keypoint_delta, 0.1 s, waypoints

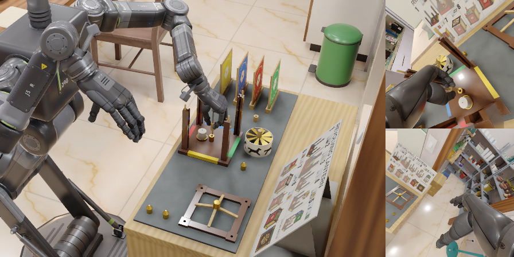R -143 753 911, 0 100 0, 94 0 -35, 96, tips 15 -12 123, 21 106 124, 4 106 125, -13 107 122, -28 104 102. L 107 1175 1437, -5 99 10, -96 -8 28, 7, tips 15 -36 124, 24 -58 125, 7 -59 125, -10 -42 59, -21 -40 54. Base. Camera 2119, 2 64 77, 100 -3 0

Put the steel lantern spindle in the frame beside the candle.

R500500501 L502511500502500499488499503t501496499i499503500m500502499r500501500l500500500 B500500500
